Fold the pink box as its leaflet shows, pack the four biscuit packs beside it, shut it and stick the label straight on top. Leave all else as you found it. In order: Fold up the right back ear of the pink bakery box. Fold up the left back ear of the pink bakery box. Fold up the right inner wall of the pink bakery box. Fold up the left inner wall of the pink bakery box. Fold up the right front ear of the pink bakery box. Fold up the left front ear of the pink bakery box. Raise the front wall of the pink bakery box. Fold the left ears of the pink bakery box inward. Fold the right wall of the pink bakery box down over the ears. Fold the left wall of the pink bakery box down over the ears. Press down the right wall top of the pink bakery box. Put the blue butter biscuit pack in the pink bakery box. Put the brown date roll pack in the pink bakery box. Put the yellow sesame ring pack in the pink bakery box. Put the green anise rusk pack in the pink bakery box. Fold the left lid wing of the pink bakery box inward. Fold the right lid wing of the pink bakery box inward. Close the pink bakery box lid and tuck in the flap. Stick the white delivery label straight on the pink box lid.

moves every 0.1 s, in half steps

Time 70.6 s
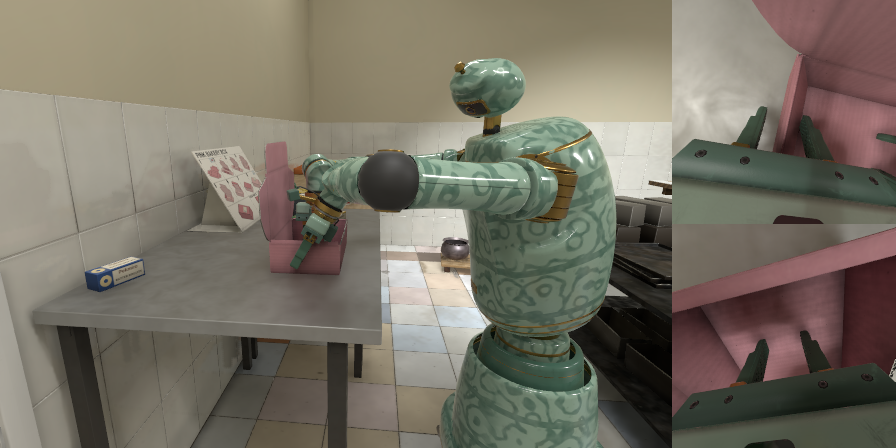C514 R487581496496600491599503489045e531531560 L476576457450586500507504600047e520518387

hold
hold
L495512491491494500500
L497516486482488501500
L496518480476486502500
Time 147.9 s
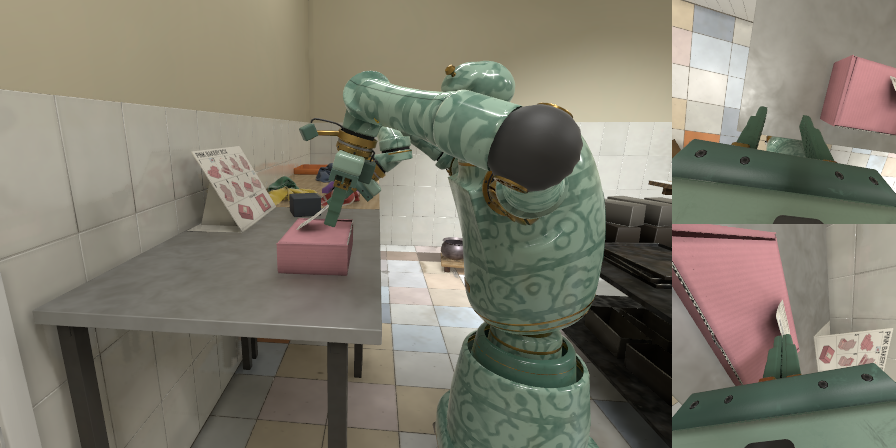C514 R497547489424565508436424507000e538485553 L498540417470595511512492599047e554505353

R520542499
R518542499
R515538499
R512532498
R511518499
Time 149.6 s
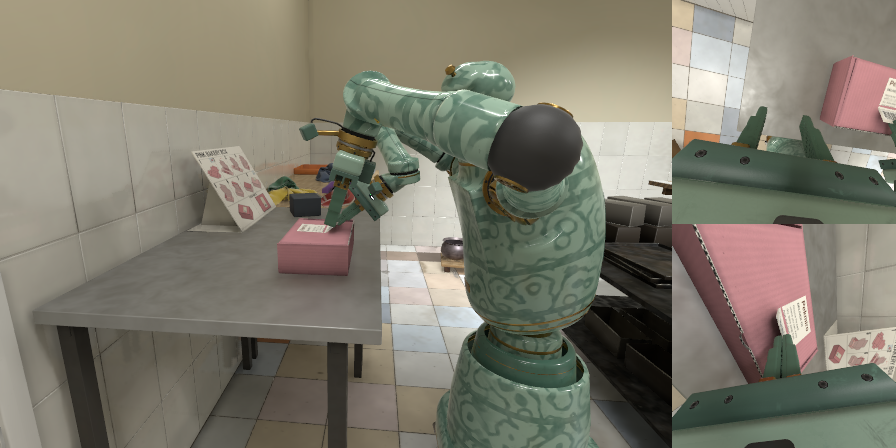C514 R502559489422563508438422507000e535489547 L498540417470595511512492599047e554505353

R500500500500500500512
R500498500500500500500
hold
hold
hold
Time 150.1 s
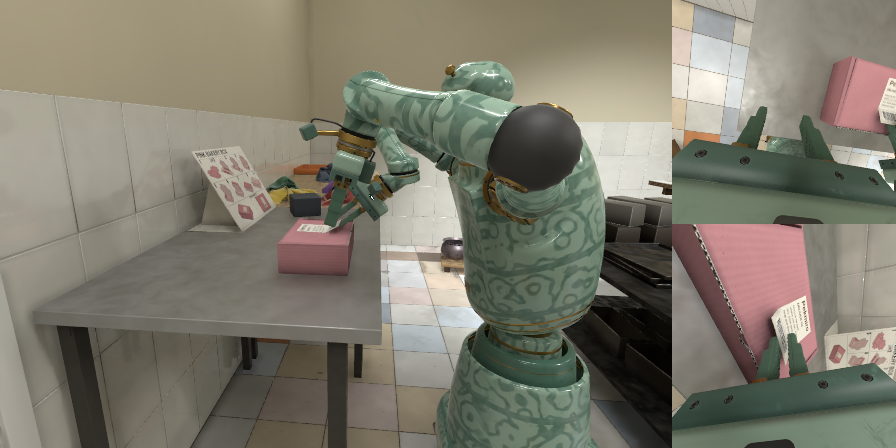C514 R501559489423563508438422508012e535489548 L498540417470595511512492599047e554505353

R513494500502500495500
R524486498501498493500
R529482498
R527482499501500497500
R517488498
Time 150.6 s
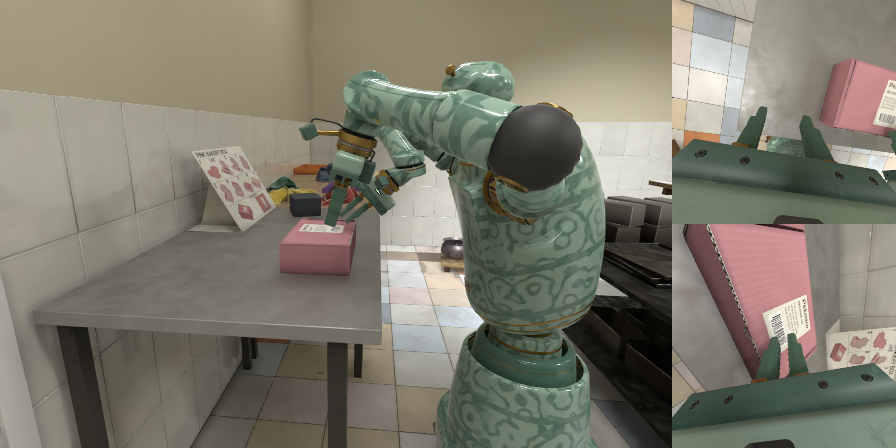C514 R507556489425566508435425507012e537487548 L498540417470595511512492599047e554505353

hold
hold
R501500502
R501500502500500496488
R495502503498500479500
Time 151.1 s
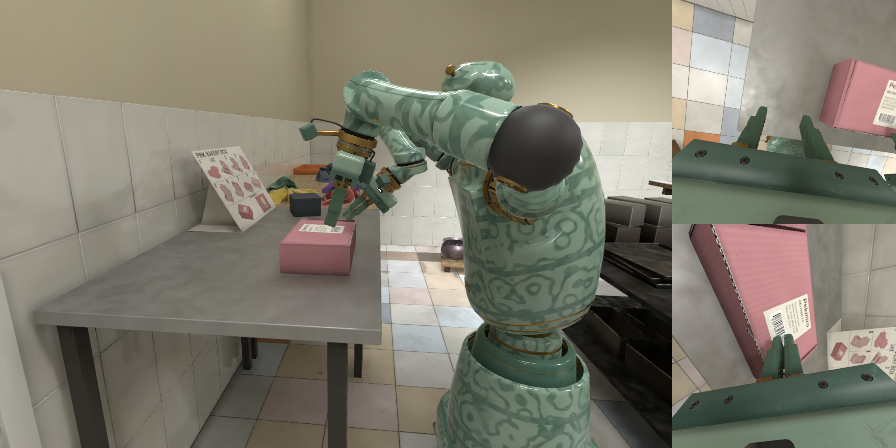C514 R507555489426567508433426506004e537486548 L498540417470595511512492599047e554505353

R488504504494502460500
R485510506493502449500
R484516504494502446500
R483524502492502447500
R485530501492500452500
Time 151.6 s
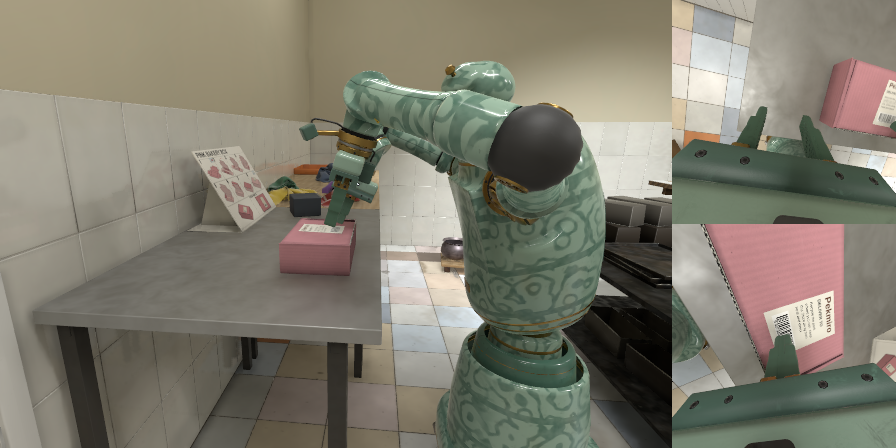C514 R503560490466594504407466511000e534496558 L498540417470595511512492599047e554505353

R489530501496500471500
R496526502499500489500
R503516501
hold
hold
hold
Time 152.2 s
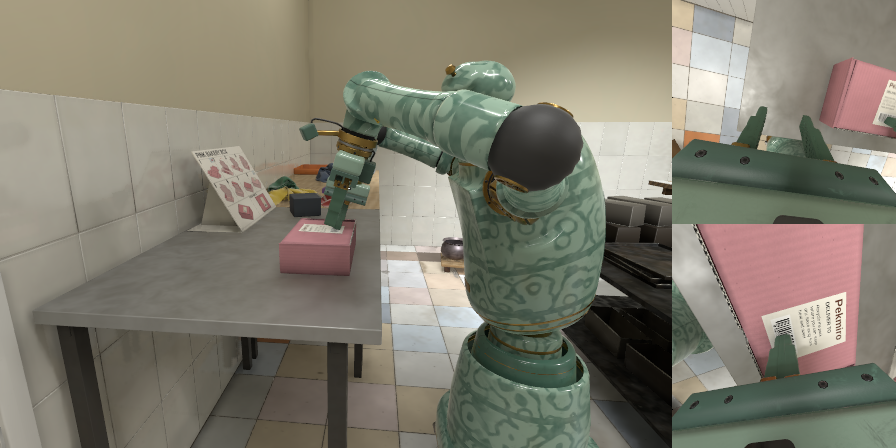C514 R502563490474597503404474511000e532500559 L498540417470595511512492599047e554505353

hold
R500498500
R494488501
R472482504
R455488506
R466504505
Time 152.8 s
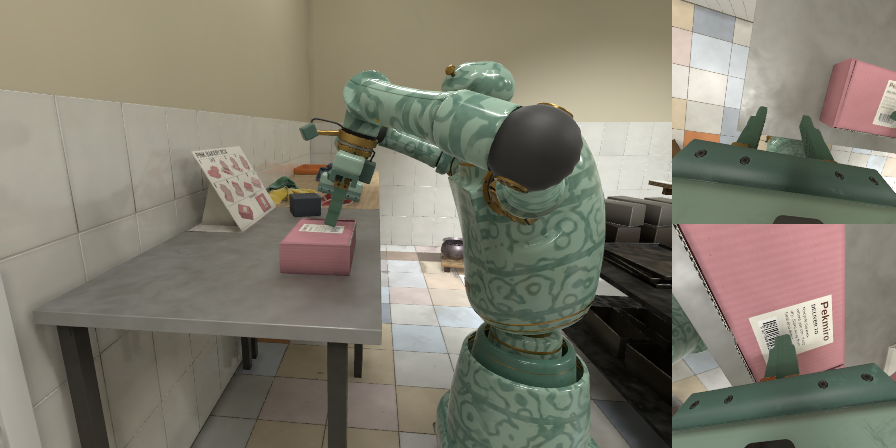C514 R496561490475597503404475511000e532500558 L498540417470595511512492599047e554505353

R489518501
R500514500
hold
R498492501
R492482502
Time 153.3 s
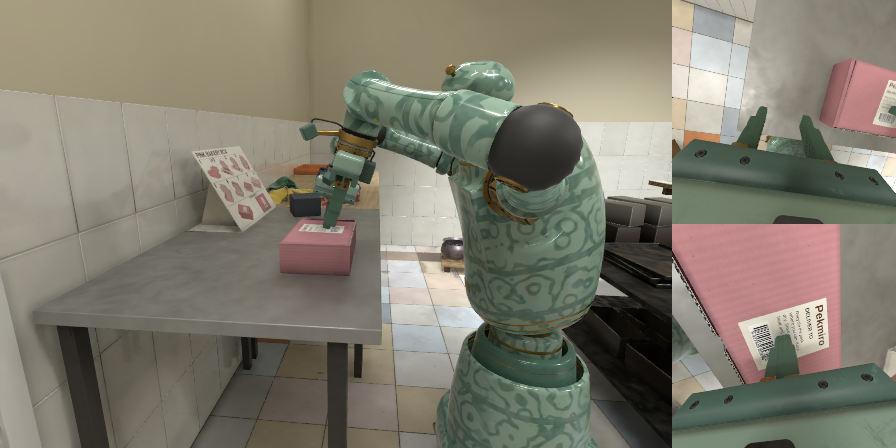C514 R494563491475597503404474511000e531501558 L498540417470595511512492599047e554505353

R472482504
R457494505
R466510505
R488520502
hold
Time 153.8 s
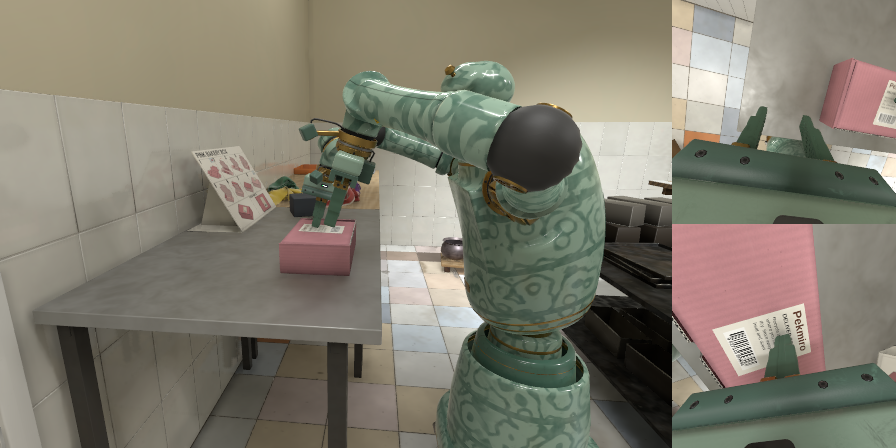C514 R487563492475597503404475511000e531502556 L498540417470595511512492599047e554505353

hold
R500494500
R494484501
R472482504
R457492505
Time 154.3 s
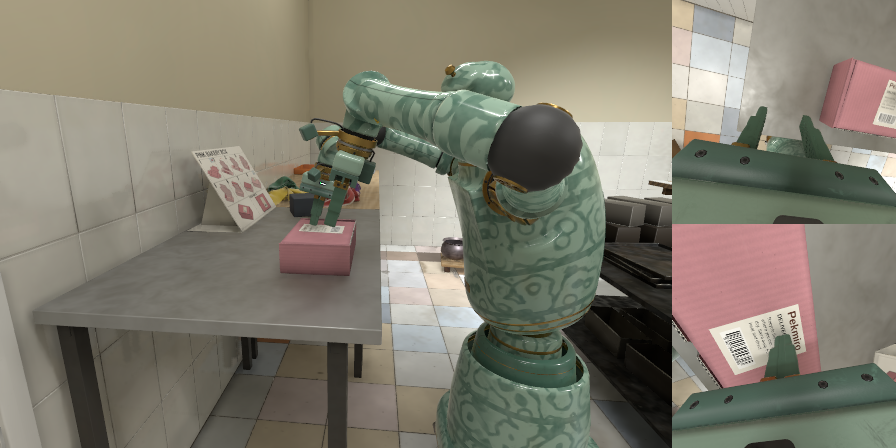C514 R484561492475597503404474511000e531501555 L498540417470595511512492599047e554505353

R468508504
R488518502
R500514500501500502500
R503504501
R498494501
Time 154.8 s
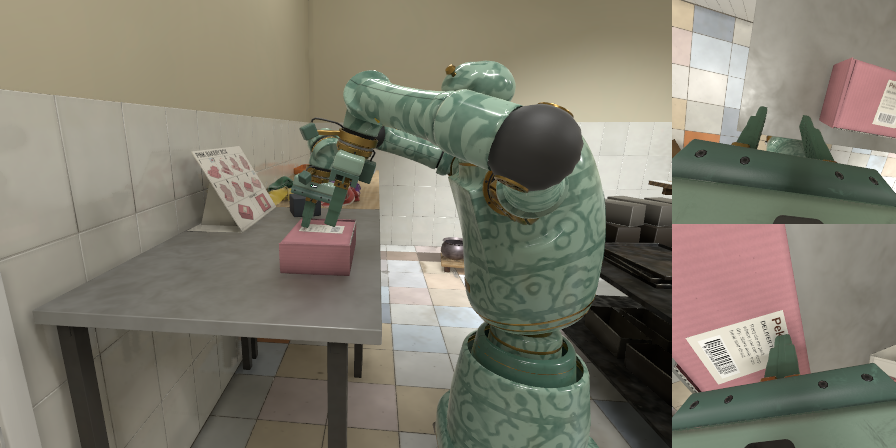C514 R480563492474597503404474511000e530503554 L498540417470595511512492599047e554505353

R498480501
R504460500
R515452499
R513466500
hold
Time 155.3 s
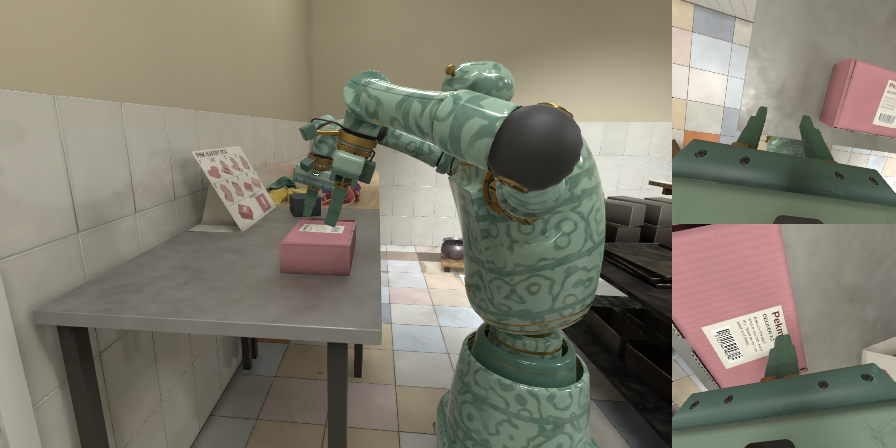C514 R482555492474597503404474511000e532498554 L498540417470595511512492599047e554505353

hold
hold
R528486530501500502540
R552472563499500503540
R563464580499500503540
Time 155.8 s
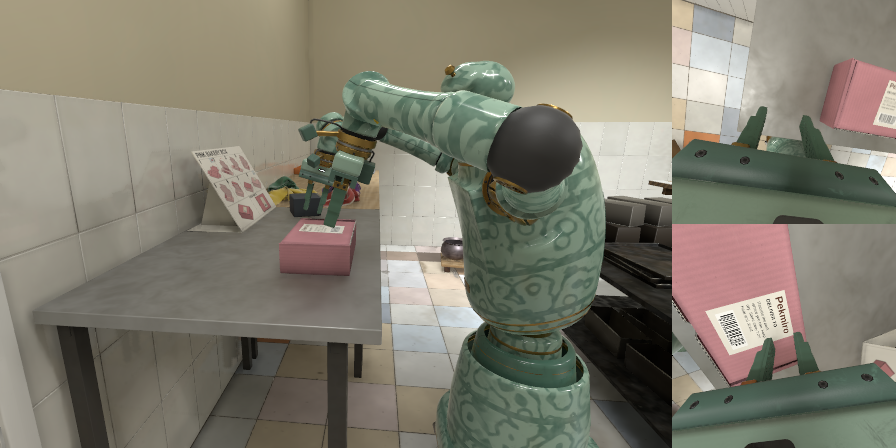C514 R486552498473596503404473511040e535496562 L498540417470595512512492599047e554505353

R564466581501500502520
R564466577
R564466577500500500500
R565466579501500502500
R565466579
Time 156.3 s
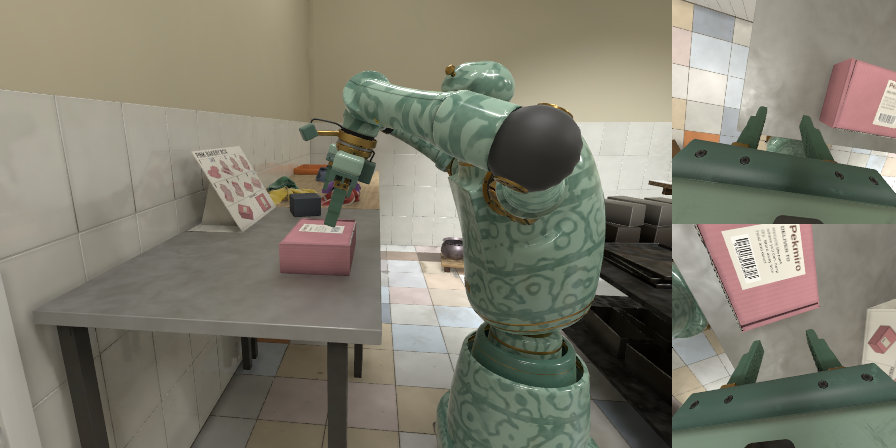C514 R501544517471596503405471511060e550491584 L498540417470595512512492599047e554505353

R565466579501500502500
R559468572
R538480545
R514492517
hold
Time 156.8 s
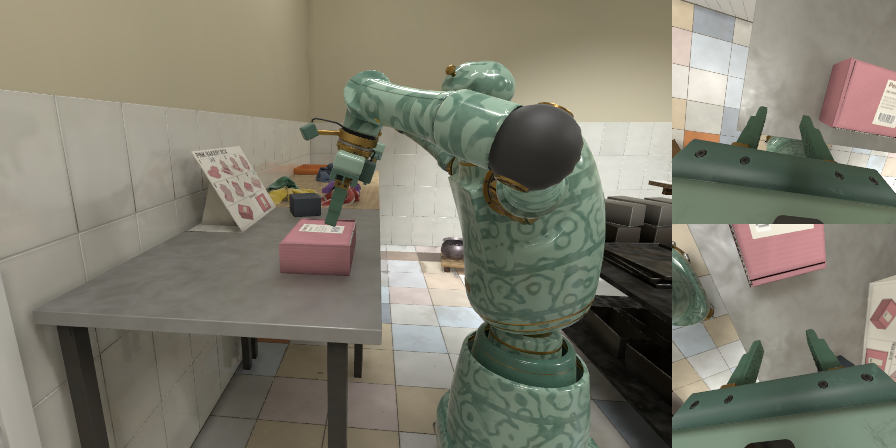C514 R514537534469595503406469511060e564491597 L498540417470595511512492599047e554505353

hold
hold
hold
R502500499
hold
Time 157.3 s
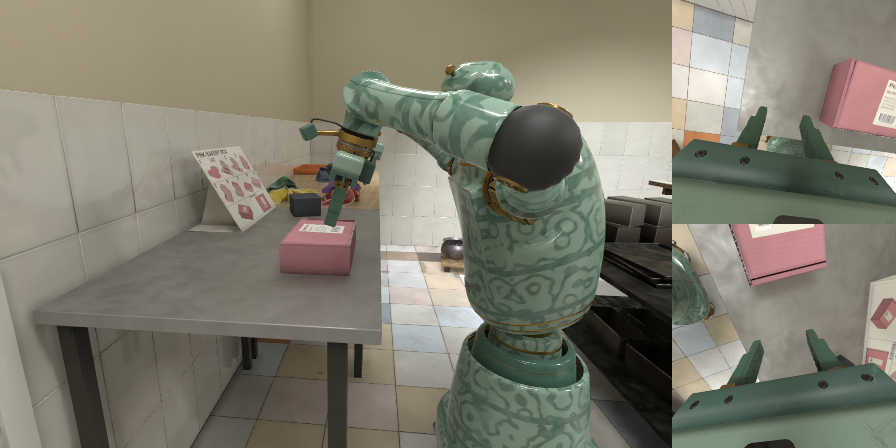C514 R514537534469595504405469511060e563491597 L498540417470595511512492599047e554505353

hold
hold
hold
hold
hold
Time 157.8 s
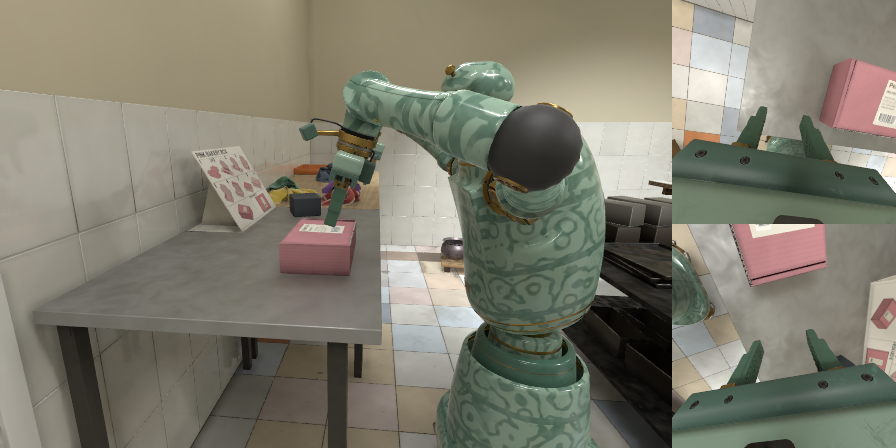C514 R514537534469595504405469511060e563491597 L498540417470595511512492599047e554505353

done
